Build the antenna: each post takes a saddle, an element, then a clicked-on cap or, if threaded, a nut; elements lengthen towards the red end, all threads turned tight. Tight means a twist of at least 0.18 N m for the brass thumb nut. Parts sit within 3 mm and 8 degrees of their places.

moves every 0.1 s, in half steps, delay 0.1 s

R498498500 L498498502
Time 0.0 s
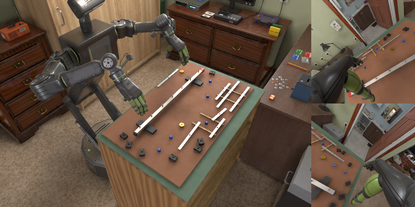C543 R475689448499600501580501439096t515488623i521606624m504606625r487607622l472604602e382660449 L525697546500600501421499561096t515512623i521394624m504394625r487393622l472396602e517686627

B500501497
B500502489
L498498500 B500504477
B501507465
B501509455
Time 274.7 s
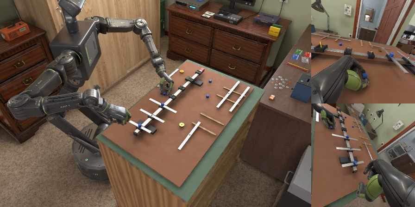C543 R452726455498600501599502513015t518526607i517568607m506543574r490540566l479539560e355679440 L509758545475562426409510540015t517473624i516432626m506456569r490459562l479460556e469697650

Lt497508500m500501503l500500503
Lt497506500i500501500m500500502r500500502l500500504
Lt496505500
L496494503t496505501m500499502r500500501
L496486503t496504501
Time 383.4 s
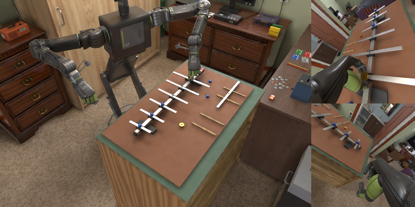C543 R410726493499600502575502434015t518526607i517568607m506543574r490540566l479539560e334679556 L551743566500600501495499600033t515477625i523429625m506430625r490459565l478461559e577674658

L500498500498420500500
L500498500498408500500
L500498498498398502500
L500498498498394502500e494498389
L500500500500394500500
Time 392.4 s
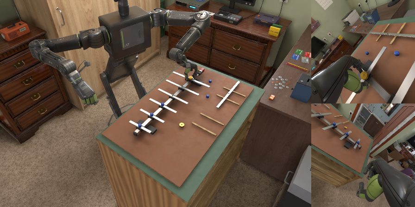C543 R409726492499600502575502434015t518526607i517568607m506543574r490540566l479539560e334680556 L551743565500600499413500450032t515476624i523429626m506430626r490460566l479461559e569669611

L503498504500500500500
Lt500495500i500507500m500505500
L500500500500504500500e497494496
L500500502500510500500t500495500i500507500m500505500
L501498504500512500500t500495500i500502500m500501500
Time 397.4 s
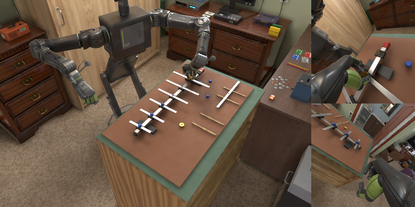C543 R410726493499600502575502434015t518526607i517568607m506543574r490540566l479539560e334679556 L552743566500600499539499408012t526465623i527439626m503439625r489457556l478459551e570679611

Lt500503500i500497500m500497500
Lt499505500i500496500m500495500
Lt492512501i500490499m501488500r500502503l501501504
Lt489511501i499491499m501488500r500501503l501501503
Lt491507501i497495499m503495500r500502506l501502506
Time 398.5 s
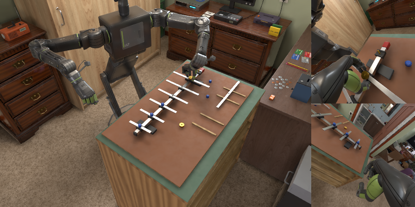C543 R410726492499600502575502434015t518526607i517568607m506543574r490540566l479539560e334679556 L552743565500600499538499408036t516479624i524428625m506428625r490459564l479461559e570679611

hold
hold
Lr500501501
L501498504
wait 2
L503498504500464500500
L503498504500428500500e514506532
L503500504500414500500
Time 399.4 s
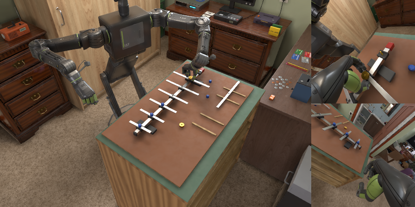C543 R410726492499600502575502434015t518526607i517568607m506543574r490540566l479539560e334679556 L552743565501600500561499421036t515479624i524428625m506428625r490460566l479461560e571679614

L503498504498414500500e522504553
L501498504498416502500
L501498504498414502500e520500567
L501500504498414500500
L501498504498420500500
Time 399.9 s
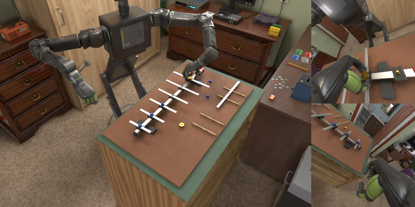C543 R410726493499600502575502434015t518526607i517568607m506543574r490540566l479539560e334679556 L552743566501600500600499491036t515479624i524428625m506428625r490460566l479461560e577680632

L501498504500452502500
L500498502500484500500
hold
hold
L500498502500504500500t500496500i500505500m500504500
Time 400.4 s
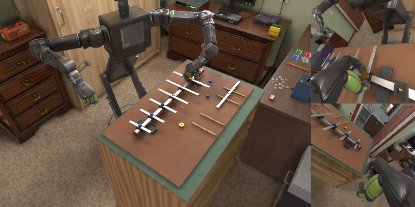C543 R410726492499600502575502434015t518526607i517568607m506543574r490540566l479539560e334679556 L552743566501600500599499513036t515479624i524428625m506428625r490460566l479461560e578681637

L500498502500508500500
L498498502498512500500t499496500i500505500m500504500
L498498502500514500500t499496500i500505500m500504500
L500498502500518500500i500505500m500504500e499494484
L500498502500522500500t500496500i500501500m500504500
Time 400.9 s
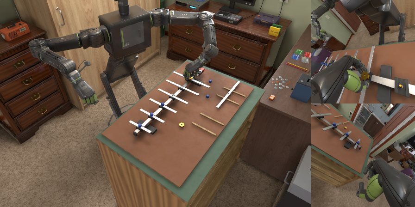C543 R410726493499600502575502434015t518526607i517568607m506543574r490540566l479539560e334679556 L552743566501600500600499501023t515473624i524435626m506434625r490460566l479461560e577680634

L500498502500532500500t500496500m500504500
L501498504500542500500t500501500m501505500
L501500504500546500500t501494499i499506499m500502499
L501500504502546500500t502480493i498513496m500508496r500500498l500500498e491496461
L503498504502546498500t503467486i497519493m499513493r500500497
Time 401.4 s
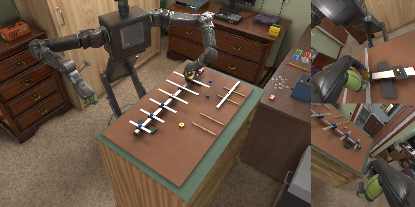C543 R410726492499600502575502434015t518526607i517568607m506543574r490540566l479539560e334679556 L552743565500600500595500468020t516471624i524434626m506438625r490460566l479461560e576681627

L503498504500544498500t503464484i497521492m500514493l501500497
L501498506500546500500t501466484i497522492r500500497
L501498506500544500500t498467485r500500497l501499497
L503498508502528498500
Lt493467485r500500497l500500498
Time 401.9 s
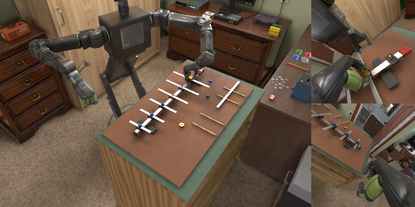C543 R409726492499600502575502434015t518526607i517568607m506543574r490540566l479539560e334679556 L551743564500600499575499434016t523468624i524434626m506441624r490460561l479460555e573681618

L506496509500502500500t492467485m500510495l500500498
Lr500499497l500500498
Lt494475490i497517495m500508496
Lt498491498i499506499m501503499r500500501l500500501
Lt501501500i500499500m501499500
L504498509t501503500i500497500m501497500
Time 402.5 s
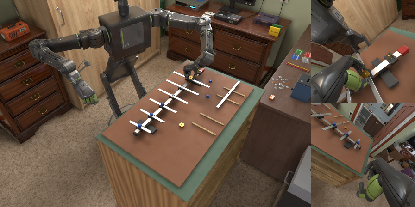C543 R410726492499600502575502434015t518526607i517568607m506543574r490540566l479539560e334679556 L551743565500600499574499432018t523469624i524433626m505441624r490460559l478460553e573681617

Lt500505500i500495500m500495500
Lt495509500i500493499m501488500r500500502l501501502
Lt493507500i500497499m501488500r500500504l501501504
Li500500499r500500504
Lt496501500m501498501r500499503l500500503
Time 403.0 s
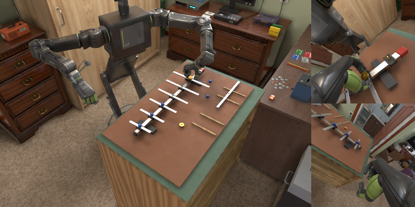C543 R410726493499600502575502434015t518526607i517568607m506543574r490540566l479539560e334679556 L552743566500600499573499432036t518478624i524427625m506428624r490460562l479461557e573680618

Lr500500502
Lr500500502
Lt499499500m500501500l500500501
hold
Lt499500500
Re502500500 L500492502e500490498
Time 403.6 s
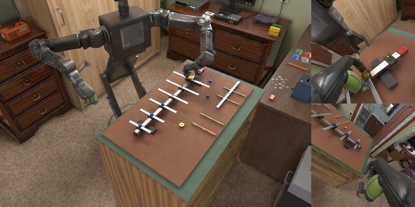C543 R410726493499600502575502434015t518526607i517568607m506543574r490540566l479539560e334679556 L552743566501600499573499432036t515478624i524428625m507428625r490460566l478461560e573680617

L502482502500498500500
L509474504500492500500
L520470509500482500500
L535474512500470500500
L545484514500458500500
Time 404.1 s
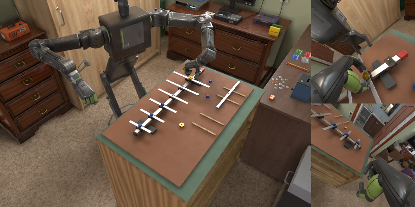C543 R410726492499600502575502434015t518526607i517568607m506543574r490540566l479539560e334679556 L555738566501600500580499440036t515478624i524428625m507428625r490460566l478461560e574678621

L554498517500448500500
L560510515500444502500e512506543
L562518515500444502500e508504545
L560526517500444500500e508508545
L560528517500442500500
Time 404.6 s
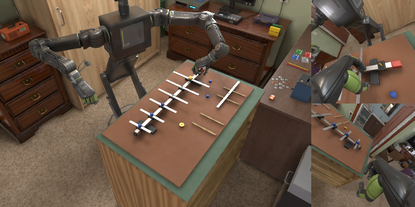C543 R410726493499600502575502434015t518526607i517568607m506543574r490540566l479539560e334679556 L570740570500600501599500486036t515478624i524428625m507428625r490460566l478461560e577679633

L560528517498444500500
L554526517498450500500
L545522514500456500500
L532514508500470500500
L520508507500482498500
